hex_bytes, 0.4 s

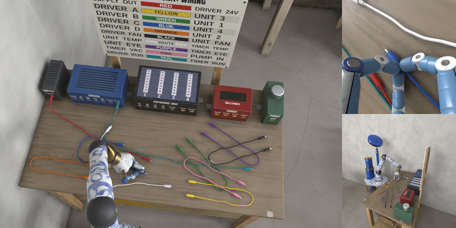R -132 1470 397, 56 82 -12, -80 58 17, 2, tips 0 -7 130, 10 4 132, -8 4 133. Base. Camera 1478, 0 91 42, 100 0 0

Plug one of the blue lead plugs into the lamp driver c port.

800800800800800800CD180078181887984682277285B82B800800800
